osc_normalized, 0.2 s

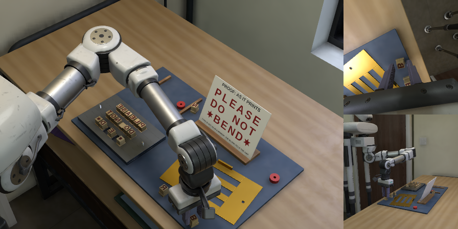R 493 -305 44, -1 0 -100, -92 40 0, 30. Base. Camera -46 -636 1036, 56 41 -72, 59 -81 0

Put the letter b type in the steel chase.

[0.003, -0.002, -0.038, 0.000, 0.000, 0.000, 0.46, 0.000, 0.000, 0.000]
